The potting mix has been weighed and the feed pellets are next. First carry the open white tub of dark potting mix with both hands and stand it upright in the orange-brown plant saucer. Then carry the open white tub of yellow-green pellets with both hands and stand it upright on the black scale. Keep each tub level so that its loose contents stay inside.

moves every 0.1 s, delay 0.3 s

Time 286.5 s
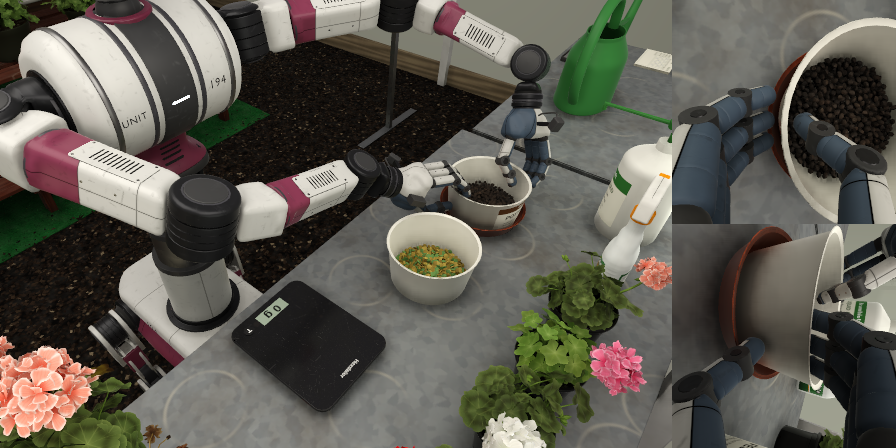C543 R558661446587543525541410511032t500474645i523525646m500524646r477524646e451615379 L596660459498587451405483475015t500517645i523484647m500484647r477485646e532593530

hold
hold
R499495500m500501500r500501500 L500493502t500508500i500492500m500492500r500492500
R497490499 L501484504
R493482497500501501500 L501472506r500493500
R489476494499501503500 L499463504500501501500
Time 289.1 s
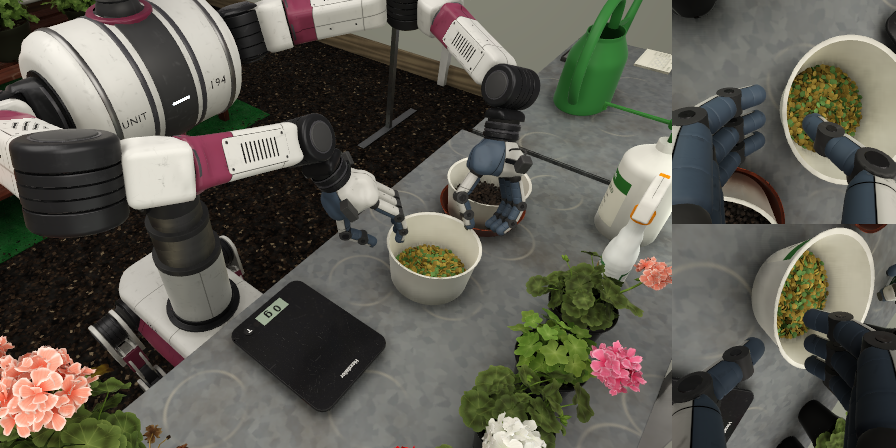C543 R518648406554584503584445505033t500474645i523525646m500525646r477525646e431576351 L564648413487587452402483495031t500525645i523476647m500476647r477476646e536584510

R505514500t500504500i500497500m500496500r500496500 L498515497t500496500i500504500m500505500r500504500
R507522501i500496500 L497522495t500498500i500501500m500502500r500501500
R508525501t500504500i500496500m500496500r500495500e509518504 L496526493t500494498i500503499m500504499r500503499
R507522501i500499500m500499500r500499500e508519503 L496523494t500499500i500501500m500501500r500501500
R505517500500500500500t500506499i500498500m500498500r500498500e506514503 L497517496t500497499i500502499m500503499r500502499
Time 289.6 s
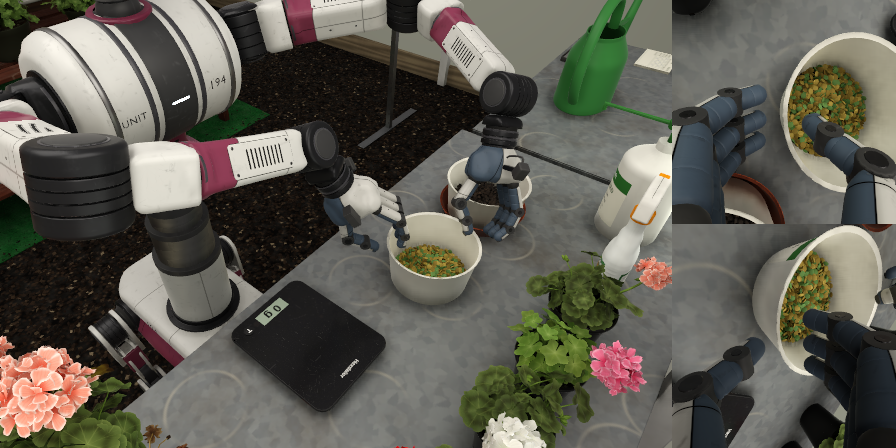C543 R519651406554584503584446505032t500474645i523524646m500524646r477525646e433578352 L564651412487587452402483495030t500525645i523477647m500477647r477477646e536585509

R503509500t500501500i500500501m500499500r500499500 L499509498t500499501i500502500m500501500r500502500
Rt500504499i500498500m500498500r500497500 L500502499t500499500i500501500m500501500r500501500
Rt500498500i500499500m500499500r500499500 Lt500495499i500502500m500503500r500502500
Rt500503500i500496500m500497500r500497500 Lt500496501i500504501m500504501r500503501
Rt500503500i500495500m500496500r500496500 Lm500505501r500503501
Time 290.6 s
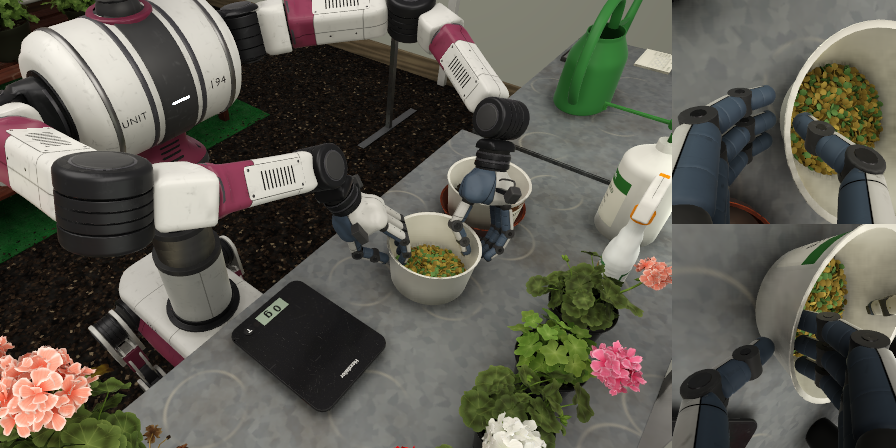C543 R522661406554584503584446505016t500483644i523516647m500516646r477516646e436585353 L562662409487587452402483495014t500517645i523484647m500486647r477483647e536589506

Rt500504500i500495500m500496500r500495500 Lt500501500i500506500m500505500r500505500
Ri500500499m500496500r500495500 Lt500501500i500506500r500505500
Rt500501501m500496501r500501500 Lr500505500
Rt500498500i500500499m500496500 Lt500495498i500501499m500502499r500501499
Rm500495500 Lt500491497i500502498m500503498r500501498
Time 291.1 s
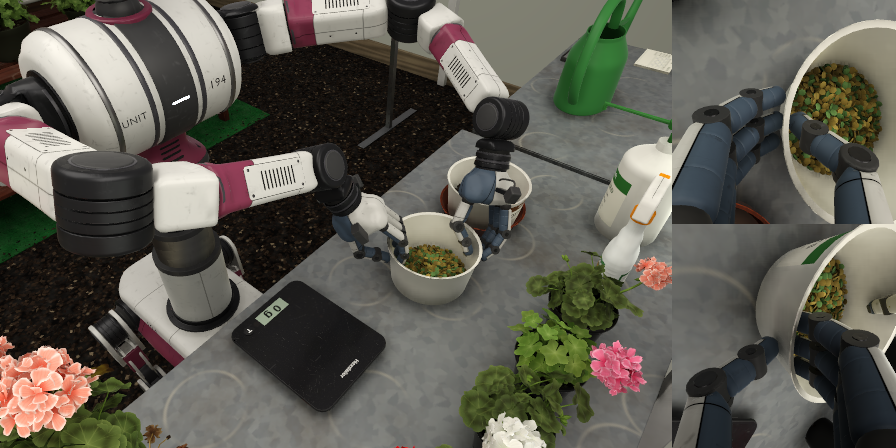C543 R522661406554584503584446505006t500487644i523511647m500511646r477511647e436585353 L562661409487587452402483495002t500513645i523492647m500493647r477490647e536589506

Rt500503499i500498500m500499499r500495499 Lt500488496i500503498m500505497r500502498
Rt500508497i500496499m500498498r500493498 Lt500490496
Rt500511496i500495498m500497497r500492497 L500499500m500506497
R499495500t500509497i500495498m500496498 L500495500r500503499
R499490500i500495498 L500490500
R499484500t500507497 L500484501i500504498
R500482500 L500482501
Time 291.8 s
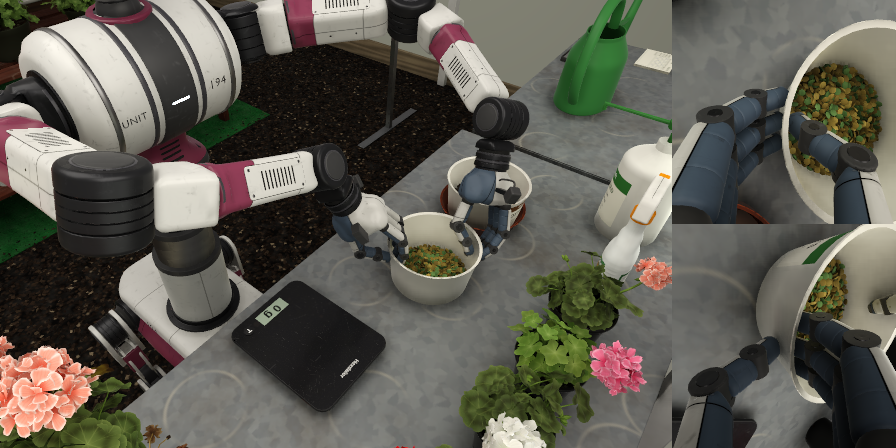C543 R522661406554584503584446505000t500489644i523511647m500507646r477510647e436585353 L562661409487587452402483495000t500511645i523495646m500494647r477494645e536589506

R500484500 L501485500
R500489500 L501489500e500499501
R499494500 L500494500
R499497500
L500499500
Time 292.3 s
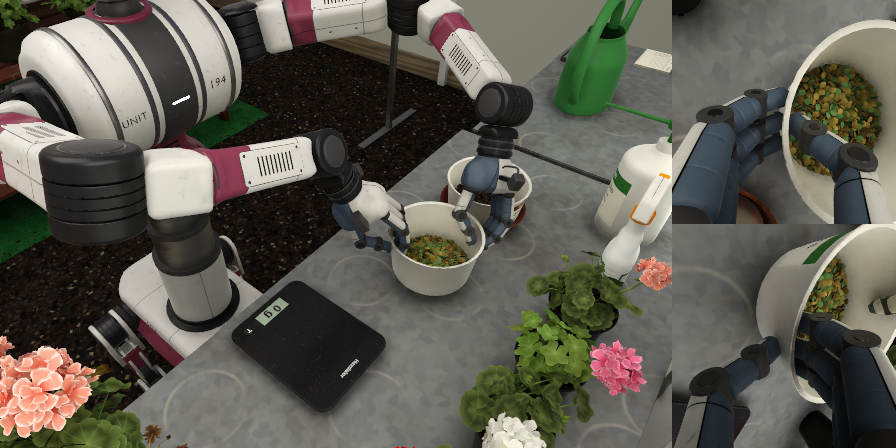C543 R522655406554584503584446505000t500489644i523511646m500507646r477510647e435580353 L562655410487587452402483495000t500511645i523496646m500495646r477494645e536585507

hold
R499499500 L500499500
R497494500 L498494500
R494487499 L494487499
R486482496500501500500 L487481495
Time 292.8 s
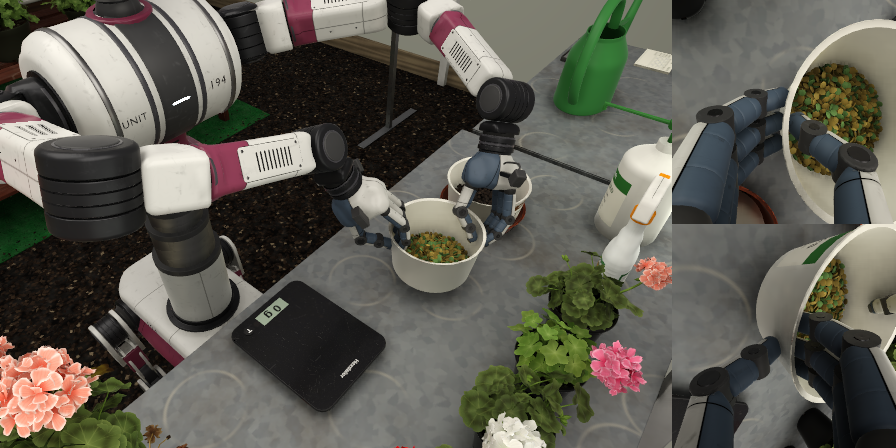C543 R522652406554584503584446505000t500489644i523511646m500507646r477510647e435579353 L562653409487587452402483495000t500511645i523496646m500495646r477494645e536585507

R478479491 L479479489500501500500
R470481483500502500500 L470481481500502500500
R463483476e465489475 L464484474500502500500e498488485
R459488472500502500500e460493473 L460488469500503500500e498489479
R458492470500503501500e457494474 L459492466500503500500e497489475
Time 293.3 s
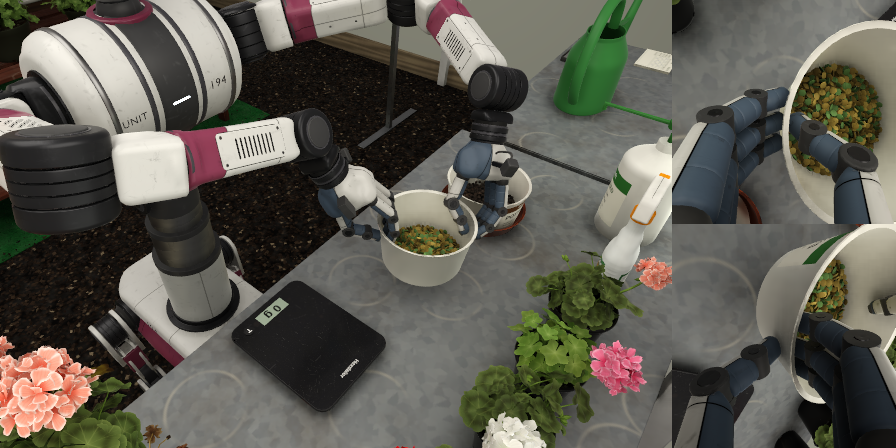C543 R515644403554584503584446504000t500489644i523511646m500507646r477510647e430574350 L555645406487587452402483496000t500511645i523496646m500495646r477494645e535581507

R458496469500503501500e455496476 L459495465500502500500e496490470
R458499469e453500477 L459499465500502500500e494492468
R459503468500502500500e452505479 L460503464500503500500i500503499m500505498e493495465
R460506468500503500500 L460506464500503500500e492495463
R462510469500503501500 L462510465499502500500e491498462
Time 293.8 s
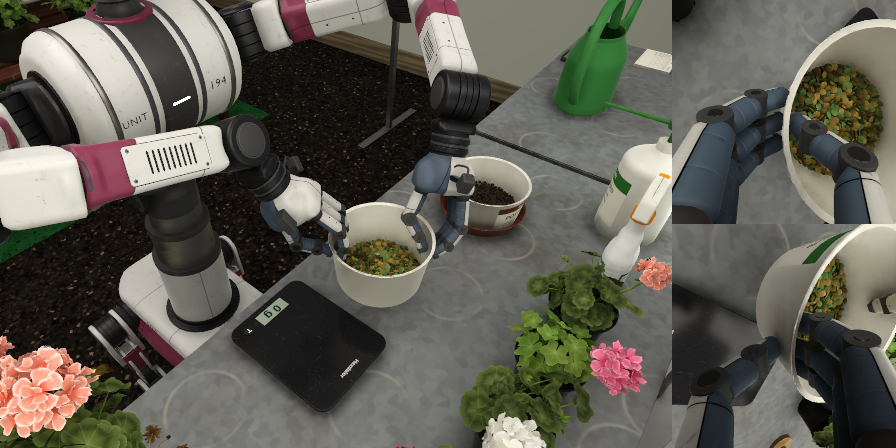C543 R494640388554584500584446500000t500490644i523511646m500507646r477510647e409570337 L534640389485587453401483500000t500511645i523496646m500495646r477495645e534575496

R465513471500502501500 L466514467499502500500e491503464
R472516476500502501500 L473517473
R480518482 L480518480500501500500
R488516490 L489517488
R495513495499501500500 L496514494
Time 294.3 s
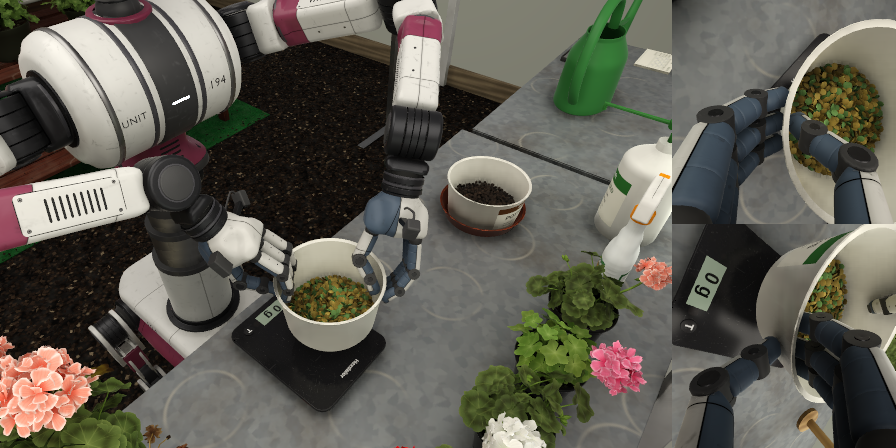C543 R474645372554584499584446497000t500490644i523511647m500507646r477510647e383575328 L514645371483587454402483505000t500511645i523496646m500495646r477495645e529573476

R499507498 L500508498
hold
hold
hold
R500503500 L501504500
